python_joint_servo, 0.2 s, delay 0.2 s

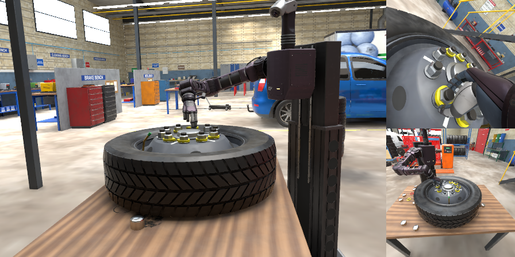R joints 63 45 -65 99 88 -64 -32, 494 -94 233, 3 -2 -100, 23 97 -1, 36, tips 13 12 104, 19 61 105, 6 61 105, -9 36 47, -18 35 43. Torso joints 698. Base. Camera 984 1214 463, -35 -92 -17, -93 36 -3
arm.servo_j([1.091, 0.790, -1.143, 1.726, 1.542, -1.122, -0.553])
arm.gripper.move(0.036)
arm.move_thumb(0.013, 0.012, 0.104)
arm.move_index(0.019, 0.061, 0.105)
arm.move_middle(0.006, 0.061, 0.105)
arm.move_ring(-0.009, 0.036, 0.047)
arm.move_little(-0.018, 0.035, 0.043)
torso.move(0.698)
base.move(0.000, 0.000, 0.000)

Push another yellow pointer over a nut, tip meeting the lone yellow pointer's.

arm.servo_j([1.067, 0.782, -1.150, 1.710, 1.528, -1.101, -0.571])
arm.gripper.move(0.022)
arm.move_thumb(0.014, 0.025, 0.102)
arm.move_index(0.019, 0.056, 0.105)
arm.move_middle(0.006, 0.055, 0.104)
arm.move_little(-0.018, 0.035, 0.044)
